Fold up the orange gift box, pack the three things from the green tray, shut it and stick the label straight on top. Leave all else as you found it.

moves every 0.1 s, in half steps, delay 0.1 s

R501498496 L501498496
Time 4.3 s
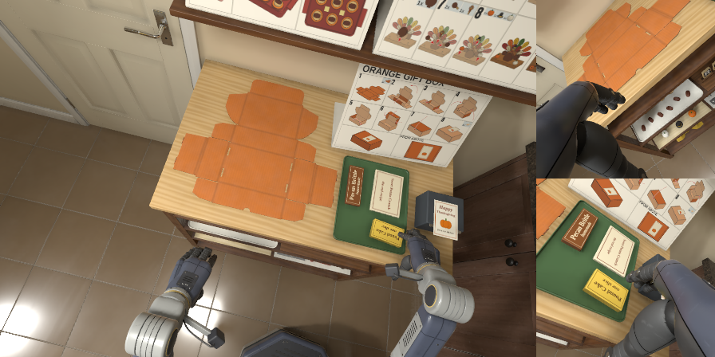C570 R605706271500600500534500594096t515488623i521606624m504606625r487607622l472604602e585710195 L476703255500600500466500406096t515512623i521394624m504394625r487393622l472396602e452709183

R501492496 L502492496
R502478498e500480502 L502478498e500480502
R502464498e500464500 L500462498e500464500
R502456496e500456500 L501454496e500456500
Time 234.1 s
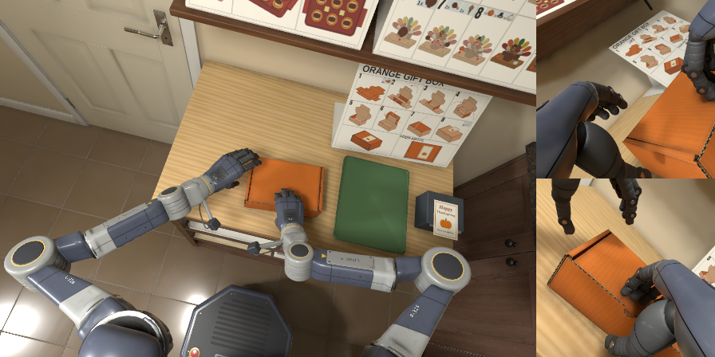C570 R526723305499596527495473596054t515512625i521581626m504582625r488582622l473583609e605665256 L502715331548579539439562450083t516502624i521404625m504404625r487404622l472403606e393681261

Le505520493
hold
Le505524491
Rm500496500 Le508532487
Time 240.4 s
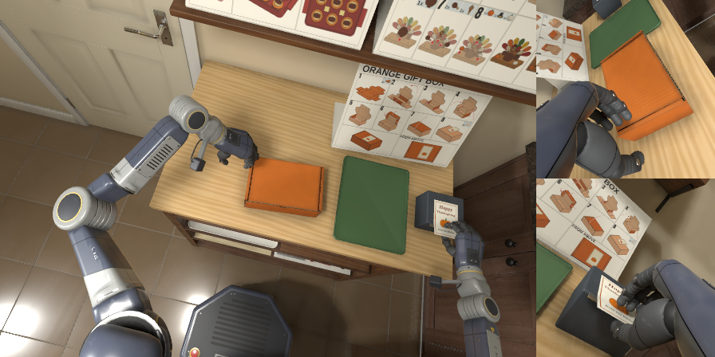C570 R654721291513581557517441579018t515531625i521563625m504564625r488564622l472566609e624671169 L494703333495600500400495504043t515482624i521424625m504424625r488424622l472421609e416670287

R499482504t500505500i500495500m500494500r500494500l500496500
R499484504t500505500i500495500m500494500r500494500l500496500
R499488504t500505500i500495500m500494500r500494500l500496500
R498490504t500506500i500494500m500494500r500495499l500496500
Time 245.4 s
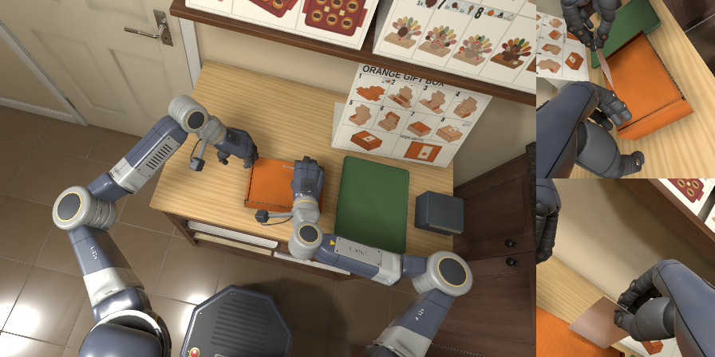C570 R536696327507581558509441580000t515541624i521552625m503552625r488551621l472550609e606667254 L494703333495600500400495504043t515482624i521424625m504424625r488424622l472421609e416670287

R507512521500494500500
R507516511
R502516496502498500500m501495497
R500514484
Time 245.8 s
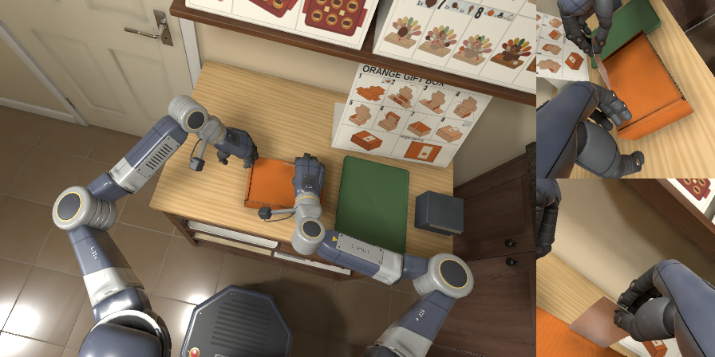C570 R537698330506581558507442581000t515541624i521552625m503552625r488551621l472550609e607669253 L494703333495600500400495504043t515482624i521424625m504424625r488424622l472421609e416670287

R499512476
R497514473e502504496
R497516473
R497520473
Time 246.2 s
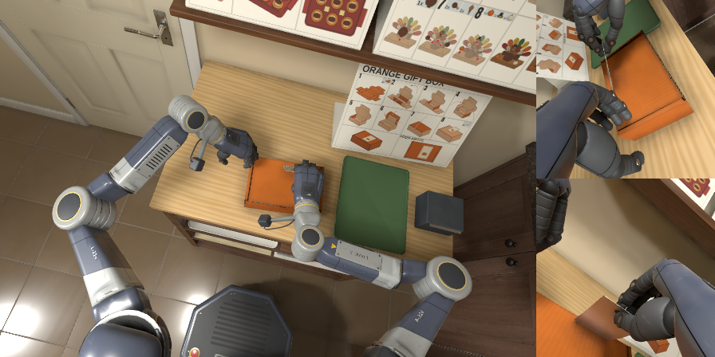C570 R537702326505581559507441580000t515541624i521552625m504552625r488551621l472550609e608671252 L494703333495600500400495504043t515482624i521424625m504424625r488424622l472421609e416670287

R497524475
R499528476
R499528478 L504500497
R498530482e501514496 L525506497
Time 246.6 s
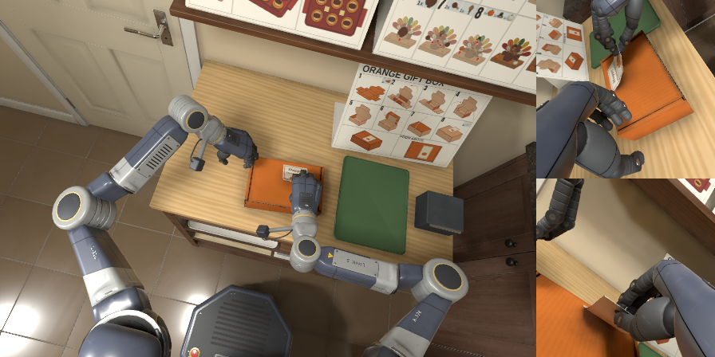C570 R537707321506581559507441580000t515541624i521552625m504552625r488551621l472550609e609675250 L494703333495600500400495504043t515482624i521424625m504424625r488424622l472421609e416670287

R500532486e498512498 L547514496
R501532490e496514498 L569520497
R501530494 L583524497
R500518498 L589526495e561504524
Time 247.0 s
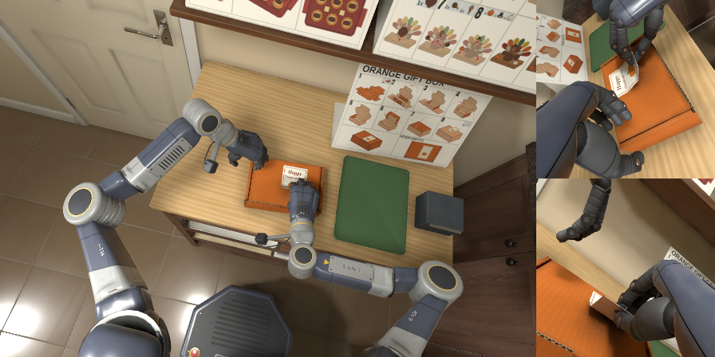C570 R536714318506581559507441580000t515541624i521552625m504552625r488551621l472550609e608678250 L503706333495600500400495504043t515482624i521424625m504424625r488424622l472421609e422671290

L587526495e564500522
L583526495500498500500e564502518
L577528496e563506514
L553532497
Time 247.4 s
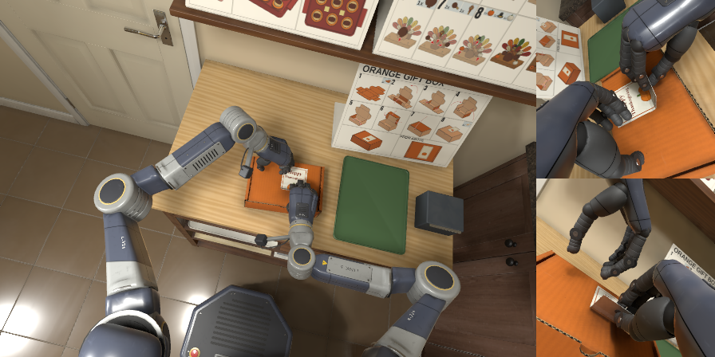C570 R536717318505581559507441580000t515541624i521552625m504552625r488551621l472550609e608679249 L523712333495600500400495504043t515482624i521424625m504424625r488424622l472421609e436672295

R500498498 L525534497
L506530497
L500522498
L498512498
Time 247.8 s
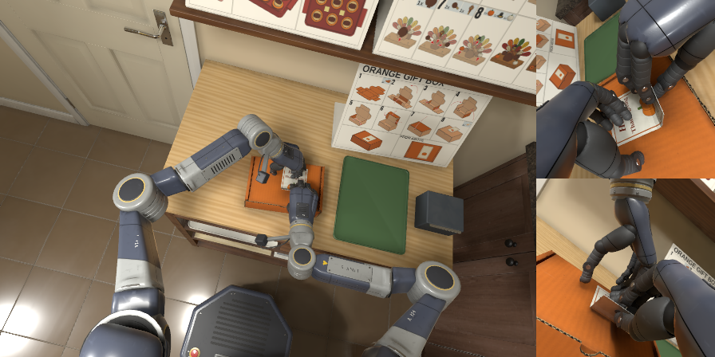C570 R536717318505581559507441580000t515541624i521552625m504552625r488551621l472550609e608679249 L530719332495600500400495503043t515482624i521424625m504424625r488424622l472421609e442675295

hold
hold
Rt500507498i499495499m500497499 Li500498500
Rt500503499i500498499m500499499
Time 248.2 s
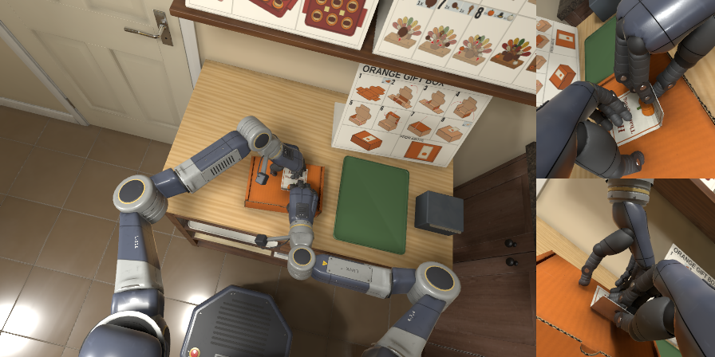C570 R536717318506581559507441580000t515541624i521552625m504552625r488551621l472550609e608679249 L531720332496600500400496503042t515482624i521426625m504425625r488424622l472421609e442675295

Rt500499500i500501500m500501500r500501500l500501500
Rt500499500i500503500m500502500r500503500l500503500 Li501497501m500499501
Rt500498500i500504500m500504500r500504500l500504500
Rt500497499i500505500m500505500r500505500l500505500
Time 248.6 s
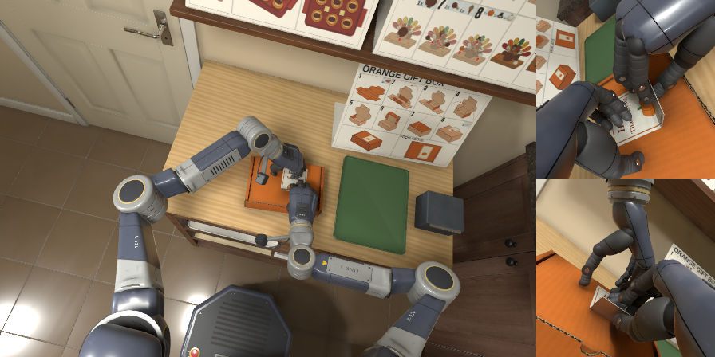C570 R536717318505581559507441580000t515538625i521553625m504553625r488552621l472551609e608679249 L531720332496600500400496503042t515482624i521425625m504425625r488424622l472421609e442676295

Rt500488499i500511500m500512500r500508500l500512500 Lm499499502
Rt500487499m500510501r500509500l500513500 Li500497501
Rt500489499i500507500m500507501r500509500
Rt499494499l500506500 Li500497500
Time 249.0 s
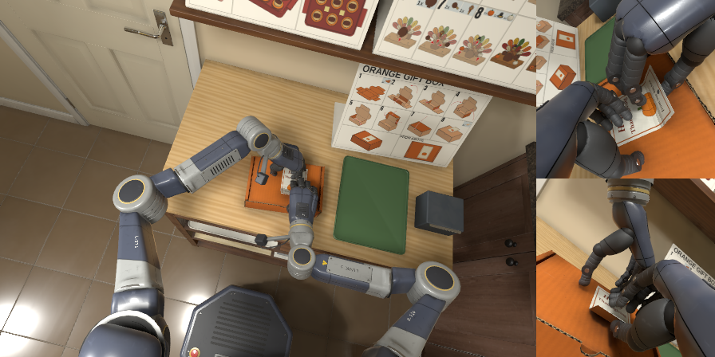C570 R536717318506581559507441580021t516528624i521564625m504564625r488561621l472563609e608679249 L531720332496600500400496503042t515482624i521425626m504425625r488424622l472421609e442676295

Lm500498501
Rt499499500
hold
Rt499501500 Lm500497501
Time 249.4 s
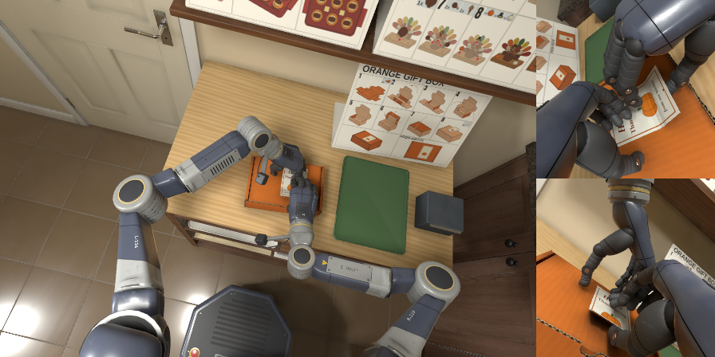C570 R536717318506581559507441580028t516523624i521566625m504566625r488567621l472569609e608679249 L531720332496600500400496503043t515482624i521423625m504425625r488424622l472421609e442676295

R501498496t499502500
R501498494t499502500
R500498488t499502500
R499498480t499502500 Li499500500
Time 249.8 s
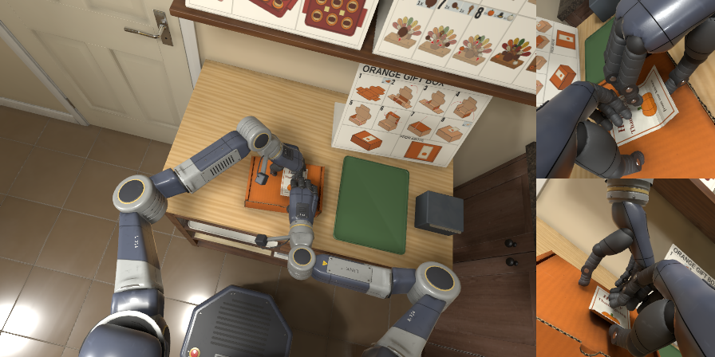C570 R536717318505581559507441580026t516525624i521566625m504566625r488567621l472569609e608679249 L531720332496600500400496503043t515482624i521423625m504425625r488424622l472421609e442676295

R499498476
R499498476
R497498475 Li500501500
R501496476496500499500e506494497 Lm500497501
